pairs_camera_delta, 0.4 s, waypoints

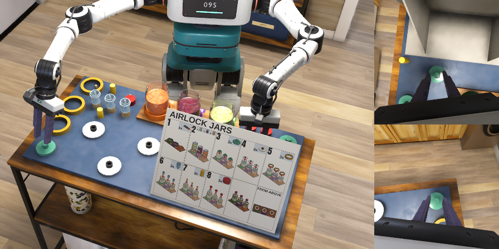R -498 43 1626, -21 84 51, -82 -43 37, 38. L 228 90 1627, -5 80 60, -100 -8 3, 39. Base. Camera 1318, 4 -68 -73

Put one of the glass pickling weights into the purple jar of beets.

R: position x=+0 y=+0 z=+0 | L: position x=-2 y=+24 z=+27 | base forward=+0 left=+0 turn_left=+0.0
